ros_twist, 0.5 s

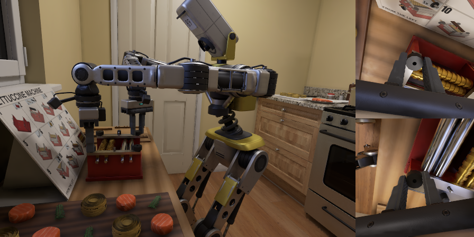R 411 -32 111, 0 0 -100, 98 20 0, 26. L 598 67 112, 0 0 -100, -17 -99 0, 27. Base. Camera 709 703 341, -53 -82 -22, -84 54 5

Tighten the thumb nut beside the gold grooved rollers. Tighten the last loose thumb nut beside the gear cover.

right_twist: {linear: {x: 0.000, y: 0.000, z: 0.000}, angular: {x: 0.00, y: 0.00, z: -0.35}}
right_gripper: {position: 0.000}
left_twist: {linear: {x: 0.000, y: -0.001, z: 0.000}, angular: {x: 0.00, y: 0.00, z: -0.35}}
left_gripper: {position: 0.000}
cmd_vel: {linear: {x: 0.000, y: 0.000}, angular: {z: 0.000}}
